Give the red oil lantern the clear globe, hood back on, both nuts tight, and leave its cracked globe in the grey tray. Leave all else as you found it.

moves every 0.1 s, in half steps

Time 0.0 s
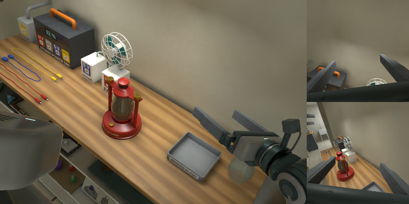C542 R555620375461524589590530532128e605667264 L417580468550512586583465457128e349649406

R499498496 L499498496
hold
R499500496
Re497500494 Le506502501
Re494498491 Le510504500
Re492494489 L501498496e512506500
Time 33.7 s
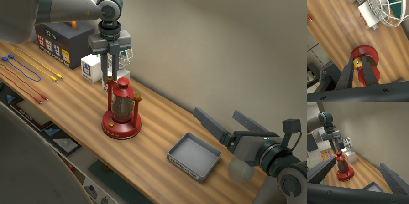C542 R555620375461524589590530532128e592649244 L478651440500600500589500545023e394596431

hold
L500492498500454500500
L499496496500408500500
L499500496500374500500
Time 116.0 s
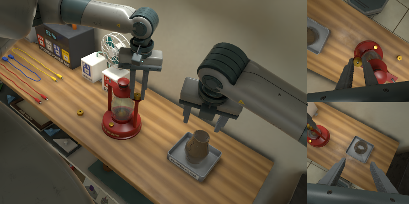C542 R546628371512592537595500470072e604584297 L503652420500600500400500499023e419587434

L499498496500638500500
L499498496500638500500
L499498496500638500500
L499498496500638500500e508492500
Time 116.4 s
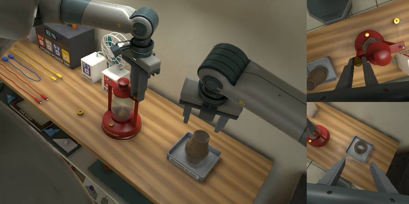C542 R546628371512592537595500470072e604584297 L503652420500600500434500575023e419587434

L499498496500634500500
L499498496500598500500
L499498496500554500500
hold
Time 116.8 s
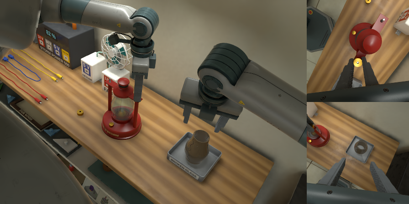C542 R546628371512592537595500470072e604585297 L503652420500600500502500600023e419586434

hold
hold
L499498496500452500512
L499498496500404500500
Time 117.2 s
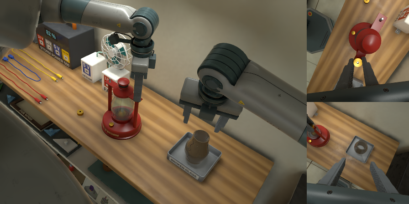C542 R546628371512592537595500470072e604585297 L503652420500600500503500600023e419586434

L499498496500372500500
L500498498500364500500
L500498498500362500500e502502500
L500498498500362500500
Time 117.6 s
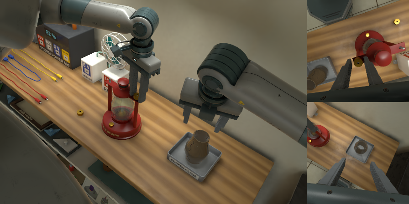C542 R546628371512592537595500470072e604585297 L503652420500600500425500567035e419587434

L500498498500362500500
L500500498500362500500e502502502
L500498498500362500500
L500496498500362500500
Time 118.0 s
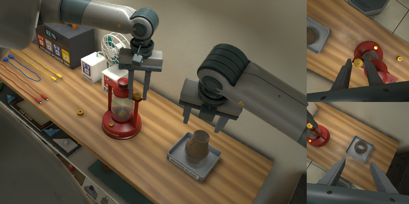C542 R546628371512592537595500470072e604585297 L503652420500600500400500498035e419587434

L500496498500364500500
L500498498500364500500
L499500496500362500500
L499498496500362500500e502500500
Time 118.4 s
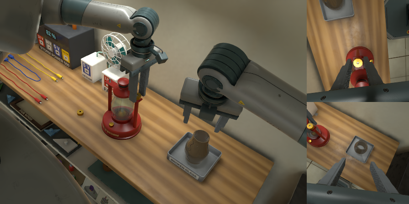C542 R546628371512592537595500470072e604585297 L503652420500600500444500417035e419588434

L500498498500362500500
L500498498502362500500
L498500498502362500500
L500498498502364500500
